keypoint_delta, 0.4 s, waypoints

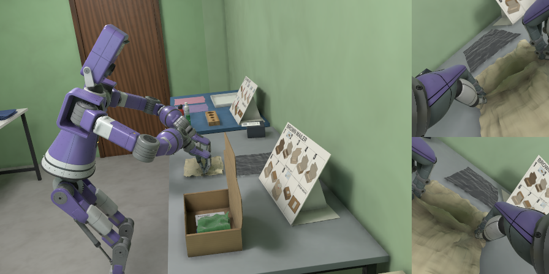R -76 753 1687, 1 100 0, 100 -1 -1, 0, tips 15 44 125, 21 50 126, 7 46 125, -13 47 122. L -76 754 1861, 1 100 0, -100 1 1, 0, tips 16 -38 125, 21 -51 126, 6 -48 126, -12 -47 122. Base. Camera 779, -3 33 95, 100 9 0

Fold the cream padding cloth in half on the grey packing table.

R502458500499501500508500500t504532484i498480491m498491495r500501500 L501459502503499498503499498t502466483i498519491m499510494r500500500 B500500500
